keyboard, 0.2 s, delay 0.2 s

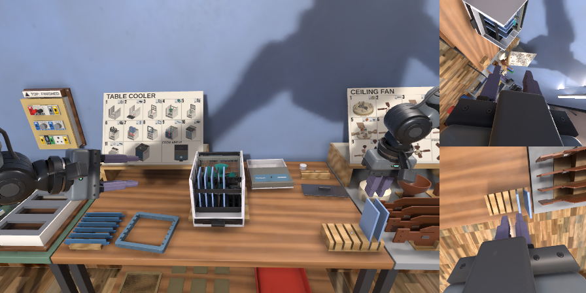R 402 408 538, 1 98 17, 100 0 -4, 15. L -207 286 468, 69 35 63, 6 -90 43, 44. Base. Camera 608, -1 44 90, 100 3 0

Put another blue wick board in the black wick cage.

R> f2 w1
